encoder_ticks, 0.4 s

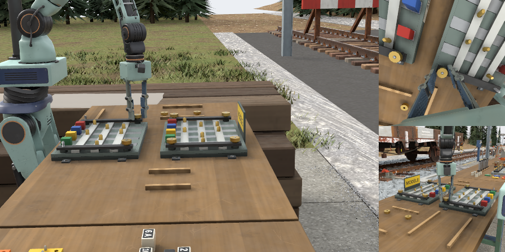R joints 4 40 -26 117 33 29 1, 415 -190 61, 0 -1 -100, -82 -57 1, 37. Torso joints 441. Base. Camera 574 -1971 439, 1 97 -24, 100 -2 -2
2098,2507,1756,3380,2428,2383,2062,37,441,0,0,2048

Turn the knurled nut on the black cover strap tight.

2223,2483,1904,3377,2235,2352,1588,37,441,0,0,2048
